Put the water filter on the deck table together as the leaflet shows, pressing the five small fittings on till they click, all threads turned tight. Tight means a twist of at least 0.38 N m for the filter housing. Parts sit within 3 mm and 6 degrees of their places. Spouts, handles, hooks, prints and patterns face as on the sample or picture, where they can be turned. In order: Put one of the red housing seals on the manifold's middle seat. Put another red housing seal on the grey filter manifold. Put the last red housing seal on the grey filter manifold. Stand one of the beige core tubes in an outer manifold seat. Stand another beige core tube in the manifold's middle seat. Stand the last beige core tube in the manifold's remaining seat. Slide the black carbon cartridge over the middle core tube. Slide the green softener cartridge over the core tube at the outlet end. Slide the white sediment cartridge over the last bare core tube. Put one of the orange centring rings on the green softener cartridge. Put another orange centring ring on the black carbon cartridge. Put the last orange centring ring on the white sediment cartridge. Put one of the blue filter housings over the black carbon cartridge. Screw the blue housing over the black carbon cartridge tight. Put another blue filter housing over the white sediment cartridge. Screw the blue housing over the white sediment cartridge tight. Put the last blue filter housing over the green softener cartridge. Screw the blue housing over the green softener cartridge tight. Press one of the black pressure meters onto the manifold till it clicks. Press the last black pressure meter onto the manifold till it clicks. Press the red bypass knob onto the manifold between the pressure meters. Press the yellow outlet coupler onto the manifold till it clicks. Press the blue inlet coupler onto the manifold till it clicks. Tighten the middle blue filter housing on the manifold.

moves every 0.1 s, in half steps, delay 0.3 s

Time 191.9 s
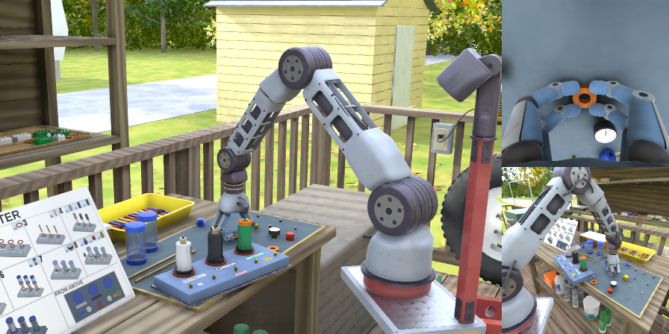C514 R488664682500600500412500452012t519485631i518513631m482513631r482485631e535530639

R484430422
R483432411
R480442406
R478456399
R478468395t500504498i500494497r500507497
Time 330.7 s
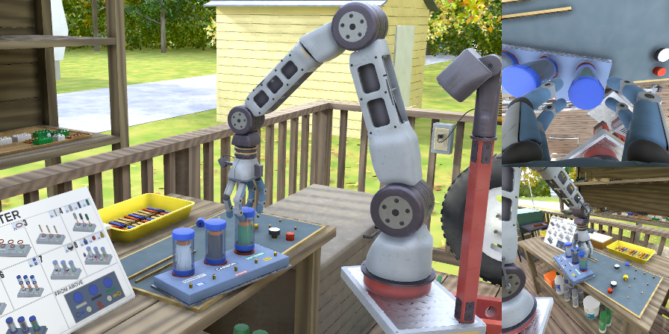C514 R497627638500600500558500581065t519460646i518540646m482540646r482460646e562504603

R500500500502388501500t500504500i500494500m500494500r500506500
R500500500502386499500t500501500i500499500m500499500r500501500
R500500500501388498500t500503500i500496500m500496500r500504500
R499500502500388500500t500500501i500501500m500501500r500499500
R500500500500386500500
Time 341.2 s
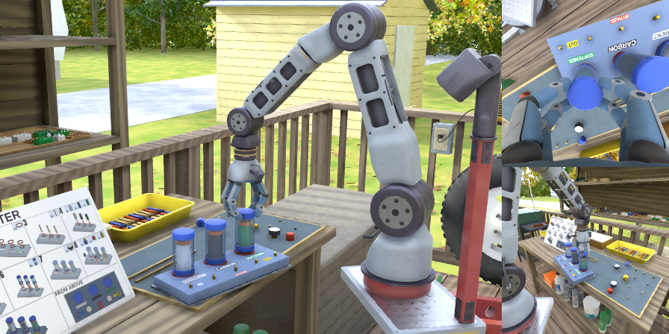C514 R497629638500600500409500459039t519472646i518527646m482526646r482472646e561505603

R501500498500614500500
R501500498500612500500
R501500498499612502500
R501500498499614502500
R501500498500614500500
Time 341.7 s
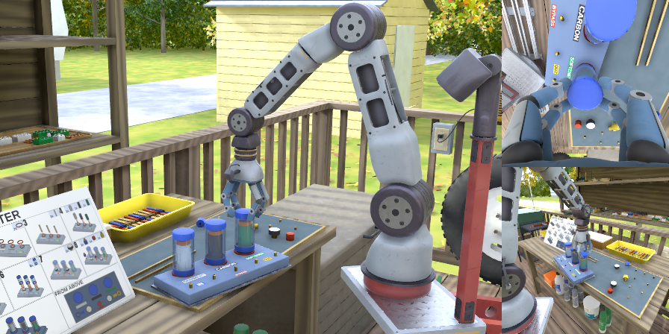C514 R497629638500600500412500548039t519472646i518527646m482526646r482473646e561505603

R499500498500612500500
R499500498499612502500
R499500498499614502500
R499500498500614500500
R499500498500612500500
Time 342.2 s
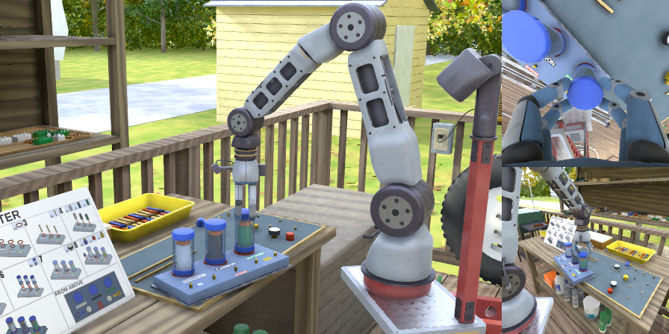C514 R497629638501600500506500600039t519473646i518527646m482526646r482473646e561505604

R498500499499612502500t499510497i500485496m500485496r500514496
R498500499499614502500t500503499i500495499m500495499r500505499
R498500499500610500500t500499500i500501500m500501500r500499500
R498500499500594500500
R500500500500570500500t500499500r500499500
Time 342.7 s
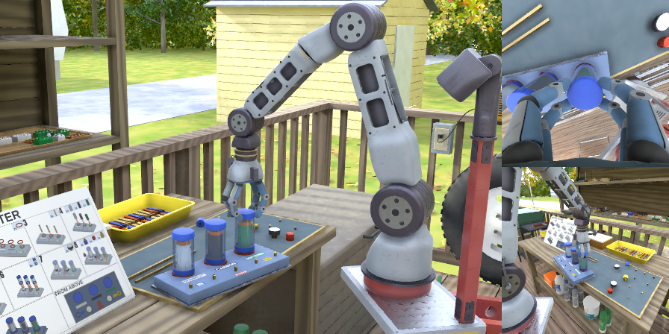C514 R497629638500600500589500546039t519473646i518527646m482526646r482473646e561505603

R500500500500516500500t500499500i500500499m500501500r500499500
R500500500500460500500t500497500i500502500m500502500r500497500
R500500500500418500500t500495500i500504500m500504500r500496500
R500500500500398500500t500497500r500497500
R500500500500388500500t500499500
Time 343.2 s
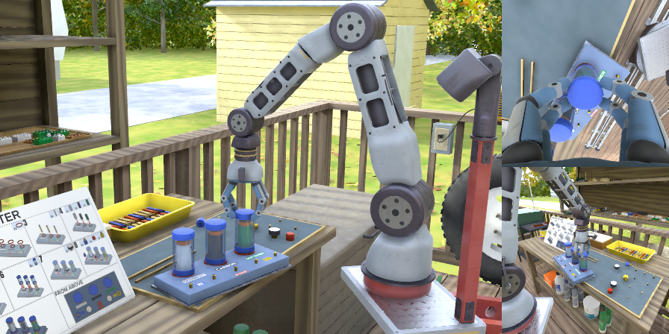C514 R497629638500600500598500481043t519470646i518529646m482529646r482471646e561505603

R500500500500386500500m500502500r500499500
R500500500500388500500t499500500i500501500
R500500500500388500500
R500500500500388500500m500501500r500499500
R500500500500388500500
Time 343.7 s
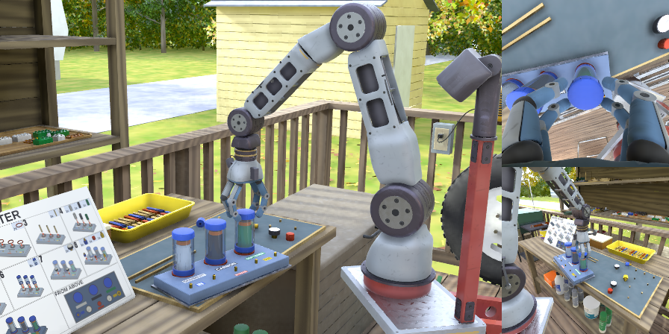C514 R497629638500600500576500565050t519467646i518533646m482532646r482467646e561505604

R500500500500386500500t500499500
R500500500500386500500
R500500500500388500500
R500500500500388500500
R500500500500388500500
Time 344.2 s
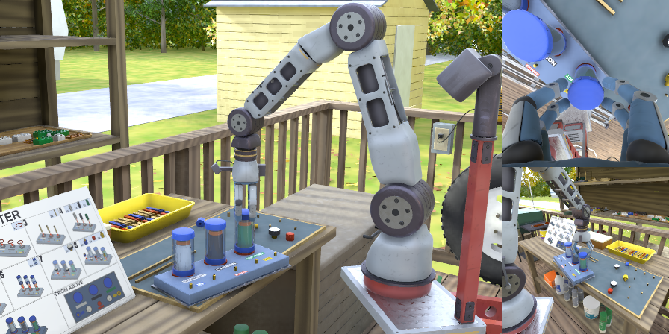C514 R497629638500600500484500599051t518467646i518533646m482533646r482467646e561505604

R500500500500388500500
R500500500502386501500
R500500500502386501500
R500500500501388498500
R500500500501388498500
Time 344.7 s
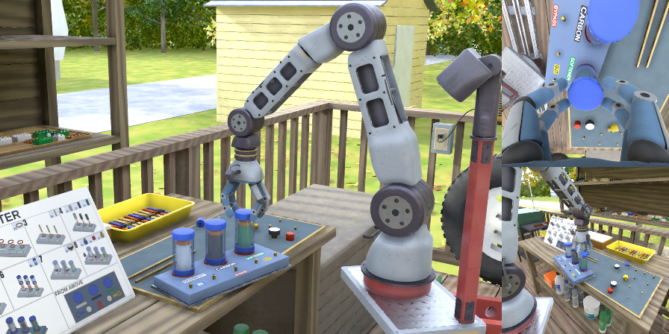C514 R497629638500600500407500537052t518466646i518533646m482534646r482467646e561505604

R500500500500388500500
R500500500500388500500
R500500500500386500500
R500500500500386500500
R500500500500388500500
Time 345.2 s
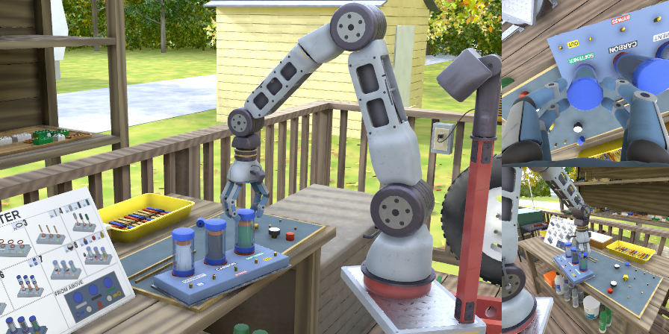C514 R497629638500600500421500439052t518466646i518533646m482534646r482467646e561505603

R500500500502388499500
R500500500502388499500
R500500500500390500500t500501500i500499500m500499500r500501500
R500500500500406500500t500504500i500495500m500495500r500504500
R500500500500426500500
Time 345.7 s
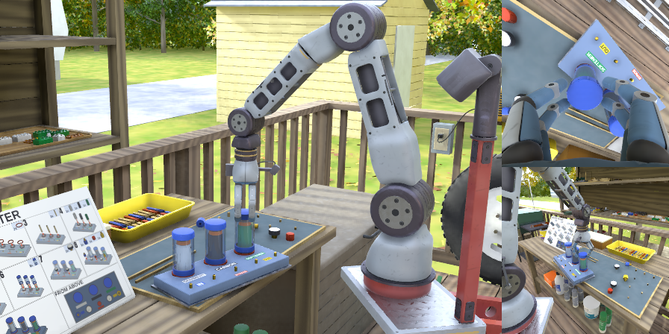C514 R497629638500600500512500401052t518466646i518533646m482534646r482467646e561505603

R500500500500458500500t500504500m500495500r500504500
Rt500501500i500495500m500495500r500504500
R500500500500498500500t500499500m500499500r500504500
Rt500501500i500499500m500499500r500501500
R500500500500504500500t500506499i500492498m500491498r500508498
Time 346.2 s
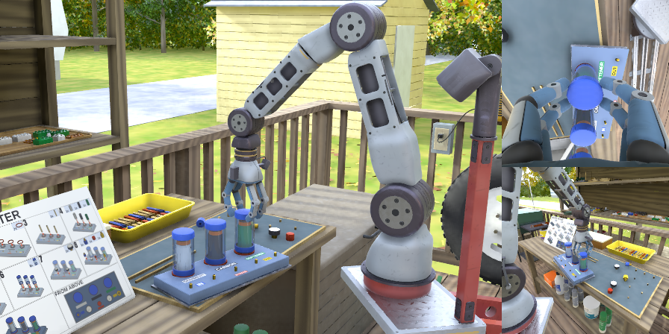C514 R497629638500600500576500435044t518470646i518530646m482529646r482470646e561505603

R500500500500528500500t500512498i500484496m500483496r500516496
R500500500500556500500t500514496i500479493m500479493r500520494
R500500500500584500500i500481494
R500500500500602500500m500481494
R500500500500610500500
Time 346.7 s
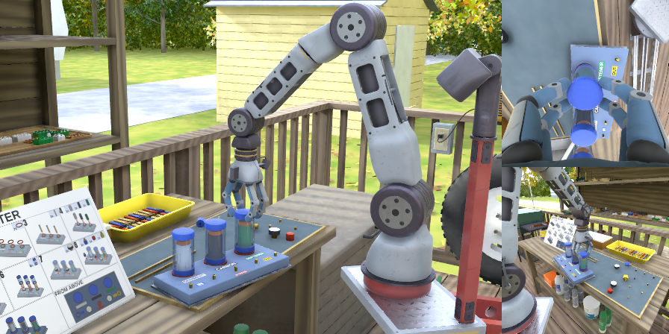C514 R497629638500600500574500433041t518471646i518528646m482528646r482471646e561505603

R500500500500612500500
R500500500500614500500
R500500500499614502500
R500500500499612502500
R502500501500612500500
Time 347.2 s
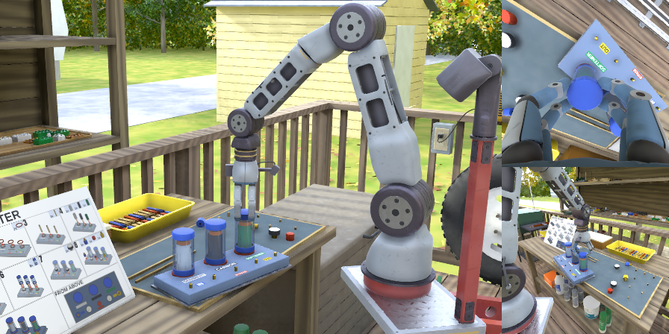C514 R497629638500600501489501401039t519472646i518527646m482526646r482472646e561505603

R502500501498612499500
R501500498498614501500
R501500498499614502500
R501500498500614500500
R501500498500612500500
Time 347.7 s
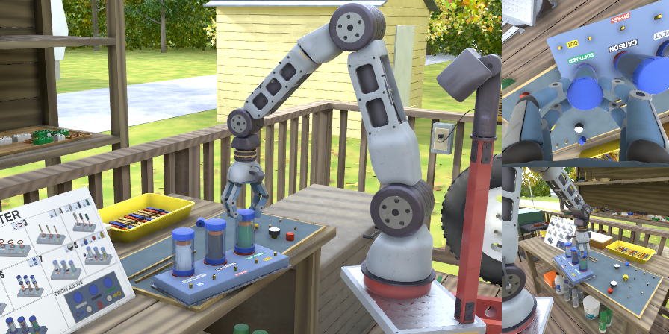C514 R497629638500600500409500458039t519472646i518527646m482526646r482472646e561505604

R501500498500612500500
R501500498499612502500
R501500498499614502500
R501500498499614502500
R501500498500612500500
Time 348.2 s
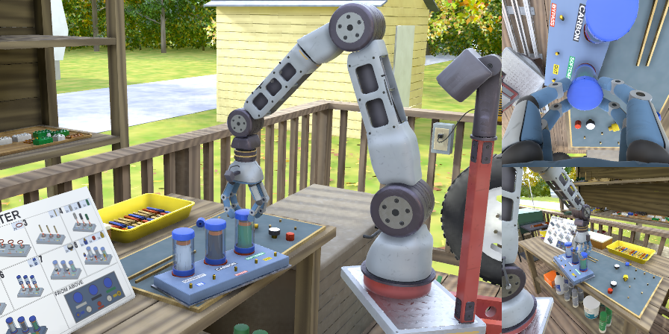C514 R497629638500600501418500557039t519472646i518527646m482526646r482472646e560505604

R501500498500612500500
R501500498500614500500
R499500498499614502500
R499500498499612502500
R499500498500612500500
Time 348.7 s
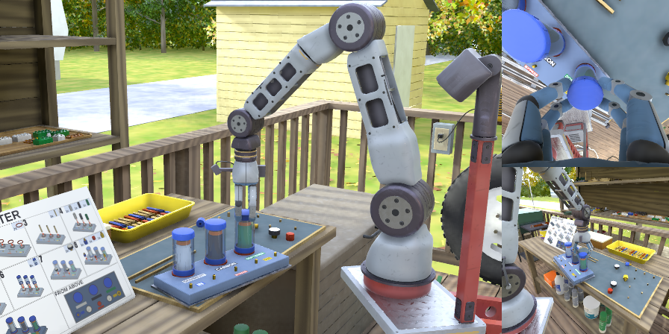C514 R497629638500600500506500600039t519472646i518527646m482527646r482473646e560505604

R499500498500614500500t500509498i500486496m500485496r500514497
R498500499500614500500t500503499i500495499m500495499r500505499
R500500500499610502500t500499500i500501500m500501500r500499500
R500500500499594502500
R500500500500568500500t500499500r500499500
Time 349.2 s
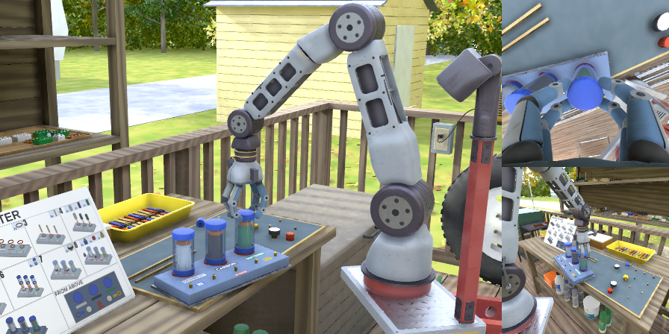C514 R497630638500600500589500546039t519472646i518527646m482527646r482473646e560505604

R498500499500514500500i500501500m500501500
R498500499500458500500t500497500i500503500m500502500r500497500
R500500500500418500500t500496500i500503500m500503500r500496500
R500500500500396500500t500497500i500503500m500503500r500497500
R500500500500386500500t500499500m500503500
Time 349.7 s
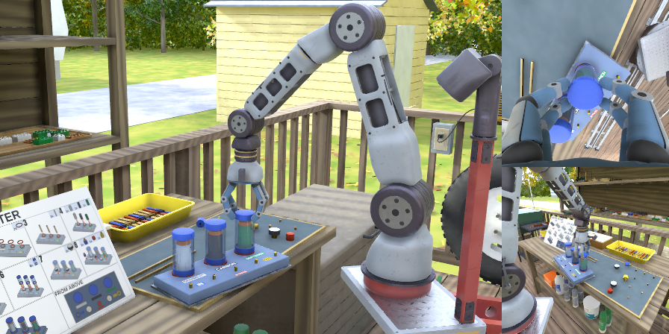C514 R497630638500600500598500482043t519470646i518529646m482529646r482471646e561505604

R500500500502384501500i500502500m500503500
R500500500502384501500r500499500
R500500500501384498500t500499500
R500500500501384498500t500499501r500499501
R500500500500384500500
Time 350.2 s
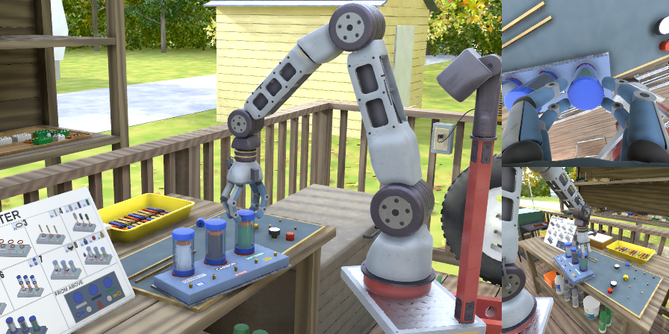C514 R497630638500600500581500558050t519467646i518533646m482532646r482468646e561505604

R502500501500384500500
R500500500500386500500
R500500500500386500500
R500500500500384500500
R500500500501384498500
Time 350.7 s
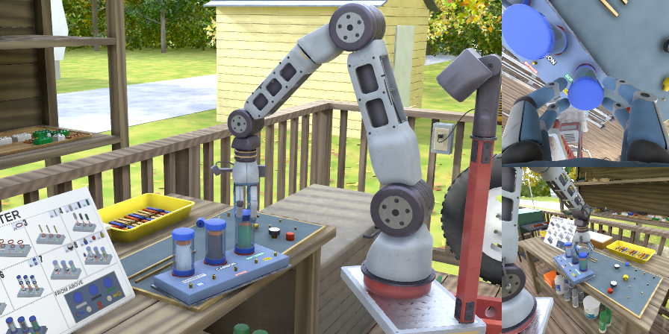C514 R497630638500600500478500598052t519466647i518534646m482534646r482466647e561505604

R500500500501384498500
R500500500500384500500
R500500500500384500500
R500500500500386500500
R500500500500386500500
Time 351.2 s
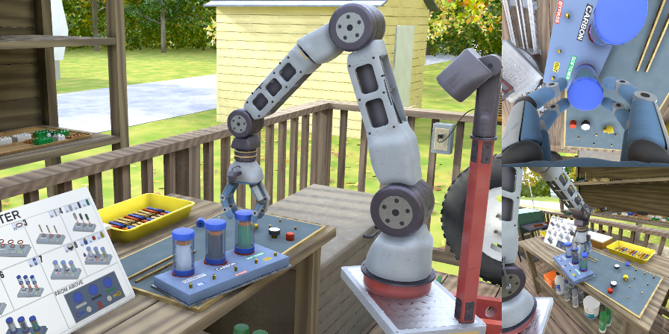C514 R497630638500600500404500529052t519466647i518534646m482534646r482466647e560505604

R500500500500384500500
R500500500500386500500t500502500i500499500m500498500r500502500
R500500500500404500500t500505500i500495500m500495500r500505500
R500500500502426501500t500505500r500505500
R500500500502456501500t500505500m500495500r500505500
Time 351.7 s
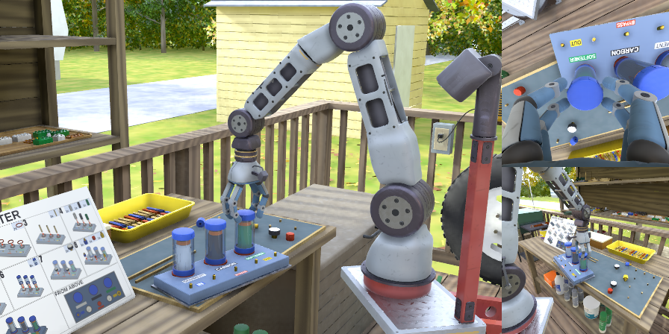C514 R497630638500600500427500431052t519466647i518534646m482534646r482466647e561505604

Rt500506500i500495500m500495500r500506500
Rt500501500m500495500r500501500
Ri500499500m500501500
R500500500500506500500t500507498i500492498m500491498r500510497
R500500500500528500500t500516495i500481494m500480494r500522493
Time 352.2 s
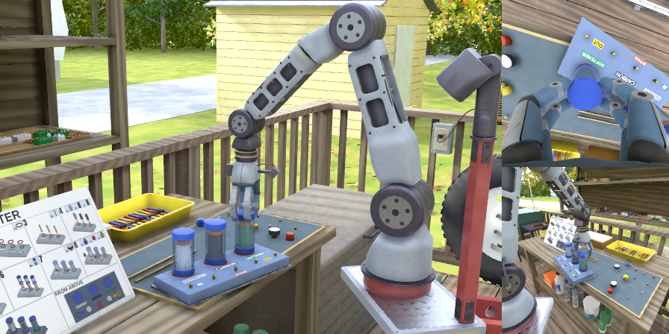C514 R497630638500600500475500403041t519472647i518529646m482529647r482471647e561505604

R500500500498556499500t500524491i500470488m500469488r500533487
R500500500498586499500t499524491i500468487m500467486r500533486
R500500500500606500500
R501500498500614500500r500532487
R501500498500616500500
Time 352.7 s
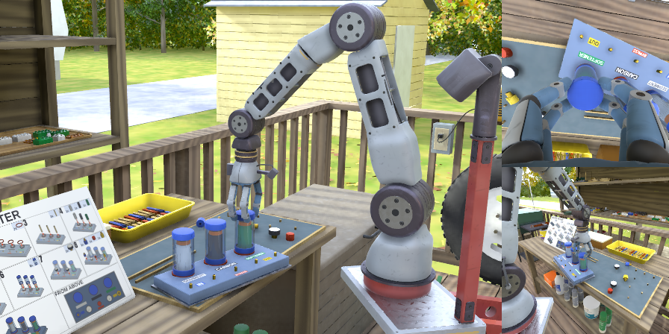C514 R497630638500600500456500410037t519474646i518526646m482527646r482473646e561505604

R500500500500616500500
R500500500500616500500
R500500500500616500500
R500500500499616502500
R500500500499616502500
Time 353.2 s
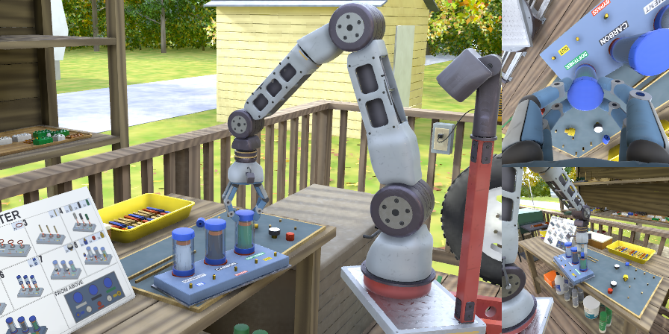C514 R497630638500600501402500480036t519474646i518526646m482527646r482474646e560505604

R500500500499616502500
R500500500500616500500
R500500500500616500500
R500500500499616502500
R500500500499616502500
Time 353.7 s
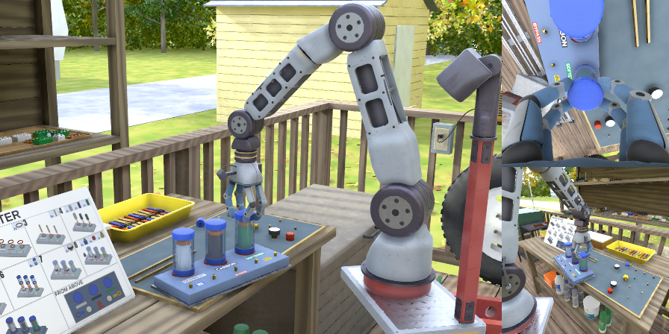C514 R497630638500600500434500575036t519474646i518526646m482527646r482474646e560505604

R501500498500616500500
R501500498500616500500
R500500500499618502500
R500500500499614502500
R500500500500480500500
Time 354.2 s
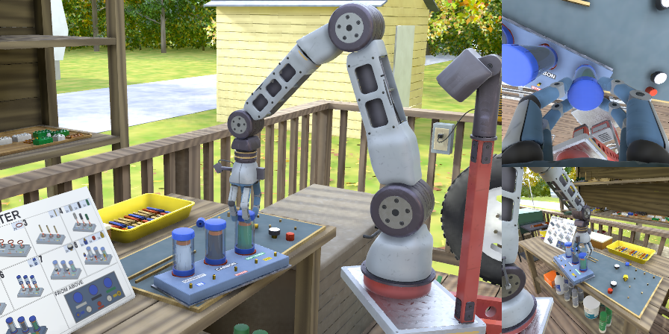C514 R497630638500600500543500591036t519474646i518526646m482527646r482474646e560505604

hold
hold
hold
hold
hold
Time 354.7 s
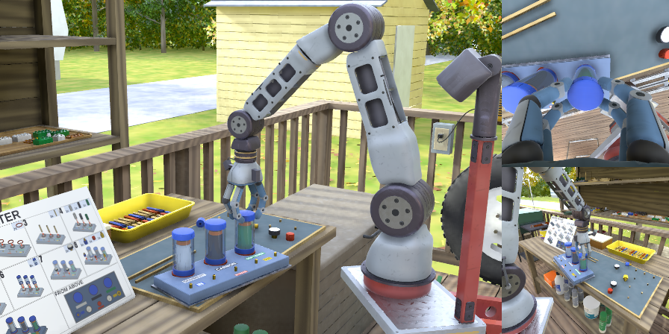C514 R497630638500600500572500569036t519475646i518526646m482526646r482474646e560505604

R500500500500520500500t499524491i500466486m500466485r500534486
R500500500500542500500m500465485
R500500500500552500500i500466485
R500500500500550500500
R500500500500542500500
R501500498500532500500
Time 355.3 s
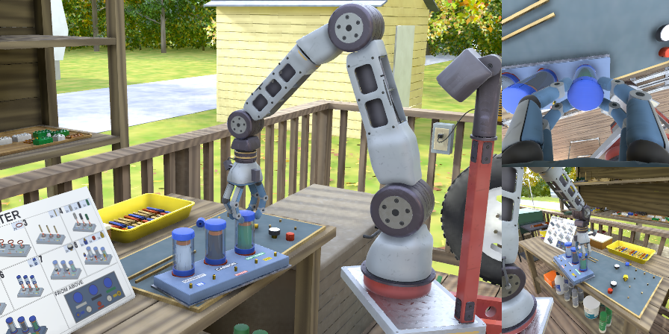C514 R497630638500600500580500560036t519474646i518526646m482527646r482474646e560505604

R501500498500520500500
R500500500500514500500
R500500500500512500500
R500500500500512500500
R500500500500500500500
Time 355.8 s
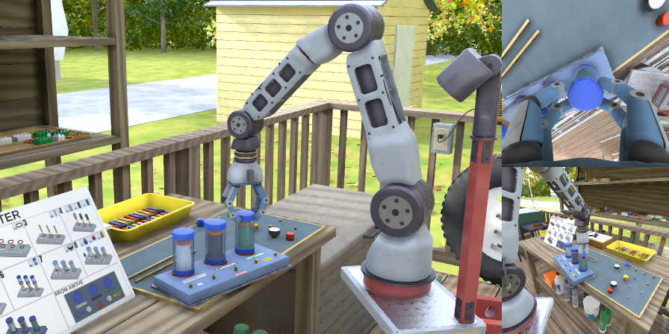C514 R497630638500600500594500533036t519474646i518526646m482527646r482474646e560505604

hold
hold
hold
hold
hold
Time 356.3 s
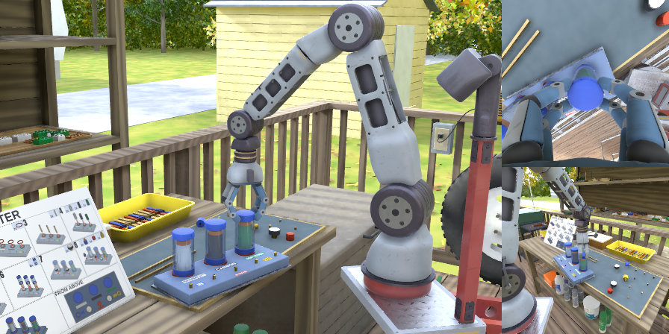C514 R497630638500600500594500533036t519474646i518526646m482527646r482474646e560505604

R500500500500502500500t500523491i500469487m500467486r500531488
R500500500500500500500t500510497i500485496m500484496r500515496
R500500500500500500500t500499500i500500501m500500501r500500501
Ri500501500m500501500r500499500
R500500500500500500500
R500502500500494500500t500500499i500500499m500500499r500500499
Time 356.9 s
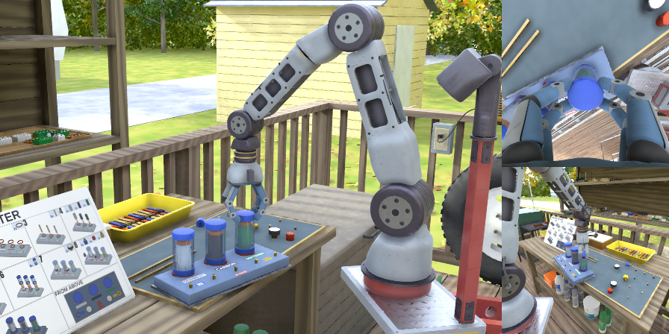C514 R497630638500600500594500533036t519474646i518526646m482527646r482474646e560505604

R500502500500472500500t500499500i500501500m500501500r500499500
R500500500500444500500t500494500i500505500m500505500r500495500
R500500500500414500500t499493500i500506500m500507500r500494500
R498500499500394500500t499493500i500505500m500507500
R499500498500386500500t500498500i500502500m500502500r500498500
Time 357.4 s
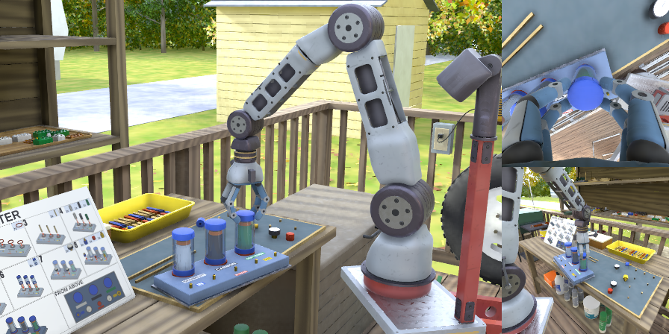C514 R497630638501600500588500547042t519472646i518529646m482529646r482471646e560505604

R501500498500384500500
R502500501500384500500
R500500500500384500500m500499500
R500500500500384500500
R500500500500382500500
